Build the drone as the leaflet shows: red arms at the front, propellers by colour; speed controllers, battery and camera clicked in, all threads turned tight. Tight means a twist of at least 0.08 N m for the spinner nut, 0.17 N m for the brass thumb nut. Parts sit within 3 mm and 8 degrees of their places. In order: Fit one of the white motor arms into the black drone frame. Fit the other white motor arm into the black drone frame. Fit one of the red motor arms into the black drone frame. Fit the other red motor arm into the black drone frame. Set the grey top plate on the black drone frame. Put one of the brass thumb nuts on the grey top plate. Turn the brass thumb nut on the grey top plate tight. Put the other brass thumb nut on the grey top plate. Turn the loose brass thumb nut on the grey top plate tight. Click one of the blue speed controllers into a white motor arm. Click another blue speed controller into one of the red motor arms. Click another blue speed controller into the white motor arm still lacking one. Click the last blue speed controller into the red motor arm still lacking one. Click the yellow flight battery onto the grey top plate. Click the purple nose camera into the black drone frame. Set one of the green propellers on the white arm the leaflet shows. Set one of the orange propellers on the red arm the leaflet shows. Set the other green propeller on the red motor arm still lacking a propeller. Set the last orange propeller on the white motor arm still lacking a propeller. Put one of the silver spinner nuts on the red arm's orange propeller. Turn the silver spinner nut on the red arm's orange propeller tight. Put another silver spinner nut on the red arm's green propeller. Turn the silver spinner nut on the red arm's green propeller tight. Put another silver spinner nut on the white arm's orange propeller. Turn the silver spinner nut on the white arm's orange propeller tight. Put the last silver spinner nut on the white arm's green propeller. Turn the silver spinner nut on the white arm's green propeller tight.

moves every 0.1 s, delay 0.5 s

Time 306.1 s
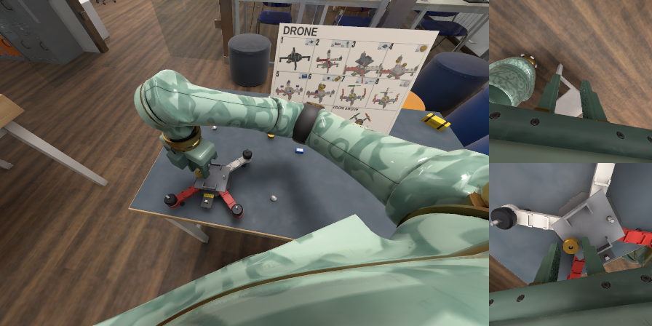C557 R470595305499600501586501448032e537566320 L349582270500600501463499593031e367538200 E480557

hold
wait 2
R500500500500505500500
R500500500500514500494
R500500500500527500500
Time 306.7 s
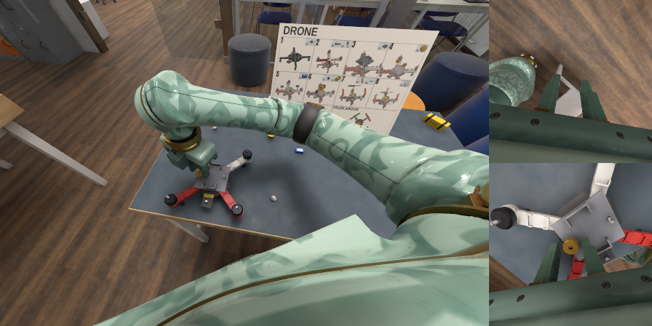C557 R470595305500600501586501448032e537566320 L349582270500600501463499593031e367538200 E480557

R500500500500543500500
R500500499500553500500e503483507
R500500500500556499500
R500500500499557500500
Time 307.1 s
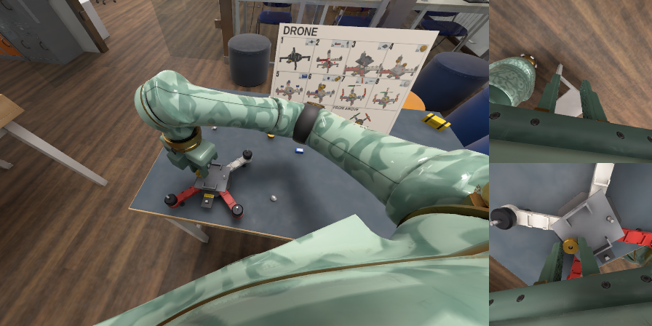C557 R470595305500600501584501446024e537566320 L349582270500600501463499593031e367538200 E480557

R500500500499557500500e503482506
R500500500500549500500
R500500500500534500500
R500500500500523500500
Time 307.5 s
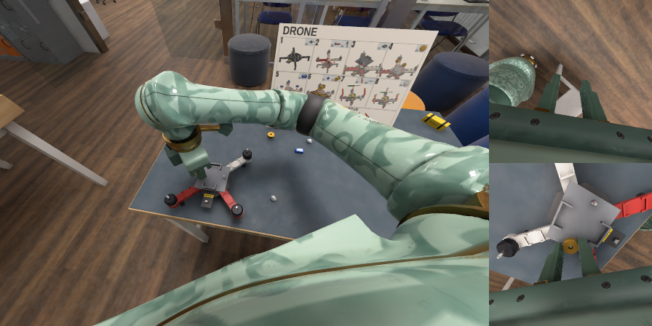C557 R470595305499600502542502409024e538560323 L349582270500600501463499593031e366538200 E480557

R500500500500519500500
R500500500500519500500
R500500500500519500500
R500500500500519500500
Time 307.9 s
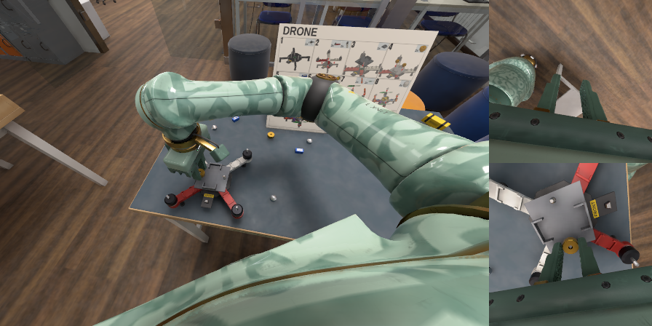C557 R470595305500600501465501406024e539553325 L349582270500600501463499593031e366538200 E480557

R500500500500519500500
R500500500500519500500e500497501
R500500500500518500500
R500500500500518500500
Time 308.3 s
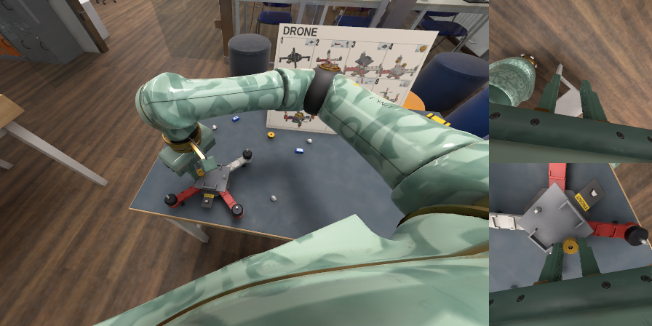C557 R470595305500600502438501422024e539549326 L349582270500600501463499593031e367538200 E480557

R500500500500519500500
R500500500500527500500
R500500500500542500500
R500500500500553500500
